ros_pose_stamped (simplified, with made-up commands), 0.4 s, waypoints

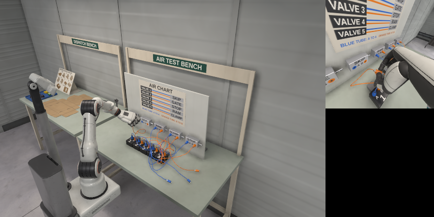R 671 267 1048, 42 11 -90, 44 -90 9, 0, tips 26 51 154, 26 79 156, 9 64 89, -15 61 80, -31 60 72. Base. Camera -430 -1017 2063, 67 58 -46, 65 -76 -2
pose: {position: {x: 0.6711, y: 0.2673, z: 1.0480}, orientation: {x: -0.947, y: -0.228, z: -0.224, w: 0.007}}
gripper: {position: 0.0000}
thumb: {thumb_x: 0.0256, thumb_y: 0.0511, thumb_z: 0.1543}
index: {index_x: 0.0261, index_y: 0.0790, index_z: 0.1563}
middle: {middle_x: 0.0090, middle_y: 0.0642, middle_z: 0.0888}
ring: {ring_x: -0.0148, ring_y: 0.0612, ring_z: 0.0796}
little: {little_x: -0.0315, little_y: 0.0597, little_z: 0.0722}
base: {forward: 0.0000, left: 0.0000, turn_left: 0.000}

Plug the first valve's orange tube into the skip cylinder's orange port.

pose: {position: {x: 0.6931, y: 0.2405, z: 1.0109}, orientation: {x: -0.981, y: 0.013, z: -0.194, w: -0.009}}
thumb: {thumb_x: 0.0275, thumb_y: 0.0718, thumb_z: 0.1432}
index: {index_x: 0.0299, index_y: 0.0604, index_z: 0.1454}
middle: {middle_x: 0.0091, middle_y: 0.0642, middle_z: 0.0889}
ring: {ring_x: -0.0145, ring_y: 0.0617, ring_z: 0.0790}
little: {little_x: -0.0309, little_y: 0.0596, little_z: 0.0718}
base: {forward: 0.0002, left: -0.0002, turn_left: 0.000}
